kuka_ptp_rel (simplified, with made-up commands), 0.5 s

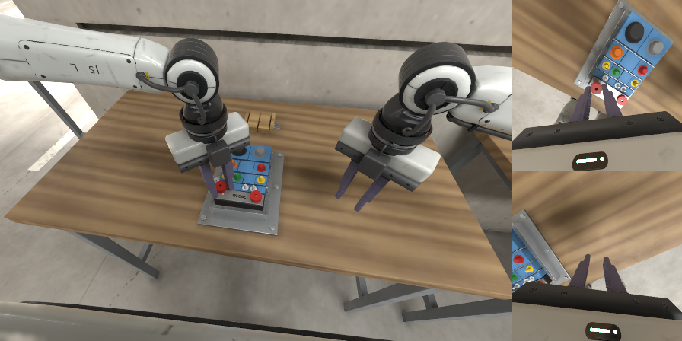R joints 86 45 -82 118 -90 96 110, 390 -170 112, 0 0 -100, -61 -79 0, 32. L joints 106 33 -106 113 -80 78 114, 395 108 104, 0 0 -100, 59 -81 0, 27. Torso joints 378. Base. Head 5 52. Camera 145 7 490, 62 6 -78, 10 -100 0

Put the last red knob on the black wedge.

L: PTP_REL {A1 -0.92, A2 -0.62, A3 -0.79, A4 -0.01, A5 -1.53, A6 -0.80, A7 0.81}
L: GRIP(17.0)
